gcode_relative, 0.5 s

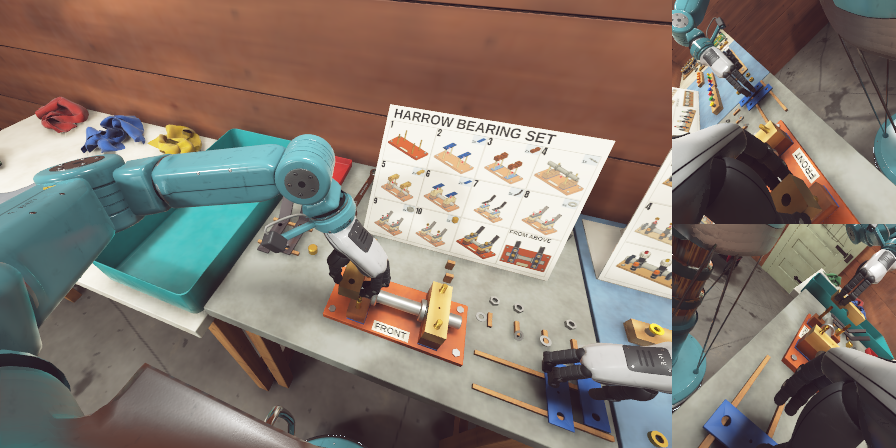R 359 -279 65, 0 0 -100, 2 100 0, 41, tips 15 19 124, 21 75 125, 4 75 125. L 366 92 131, 0 16 -99, -1 99 16, 30, tips 15 -25 124, 20 -70 125, 4 -70 125. Base. Camera 127 28 564, 61 24 -75, 36 -93 0

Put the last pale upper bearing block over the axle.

T1 G91 G1 X0.0 Y0.0 Z0.0 A0.0 B0.0 C0.0 S40.9
T2 G91 G1 X1.8 Y-13.8 Z-2.2 A-0.1 B0.1 C-0.3 S16.0
T2 M100 (thumb) -1.8 0.1 -0.1
T2 M100 (index) 0.0 1.0 -0.5
